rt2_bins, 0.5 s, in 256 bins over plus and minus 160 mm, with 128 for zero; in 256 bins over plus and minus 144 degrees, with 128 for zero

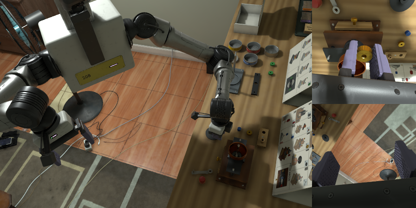R 522 -168 587, 18 19 -96, 4 -98 -18, 94. L 487 330 207, -1 0 -100, -56 83 1, 24. Camera 981 -41 1202, -60 17 -78, 42 90 -14

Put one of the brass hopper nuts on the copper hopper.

0 128 128 128 128 128 128 0 214 121 122 128 128 162 255
